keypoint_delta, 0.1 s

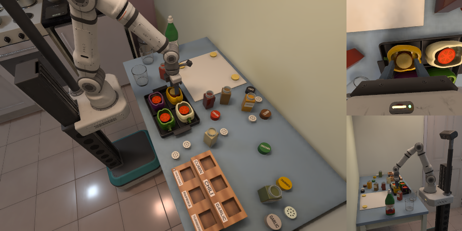R -41 695 652, 0 100 0, 39 0 -92, 55. Base. Camera 787, -6 83 56, 100 7 0

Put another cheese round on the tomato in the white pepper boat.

R530486511504500504504501504
